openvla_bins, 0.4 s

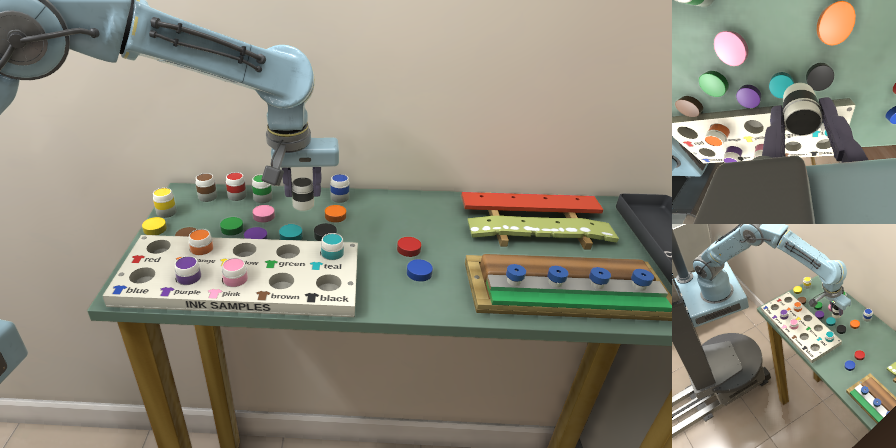R -73 -59 872, 0 78 62, 100 -2 2, 35. Base. Camera 535, 0 -83 -56

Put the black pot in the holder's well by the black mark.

146 161 73 128 128 128 116 128 128 128
